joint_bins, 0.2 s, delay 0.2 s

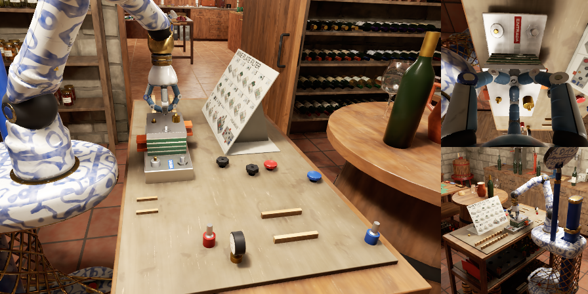R joints 40 32 86 120 -37 65 93, 376 163 133, 0 -4 -100, 87 -49 2, 16, tips 0 -17 132, 13 7 132, -14 8 132. Torso joints 481. Base. Camera 332 -765 479, 22 87 -45, 97 -22 4

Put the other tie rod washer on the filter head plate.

127 128 127 128 128 128 128 3 128 128 128 128 128 128 128 128 128 128 128 128 128
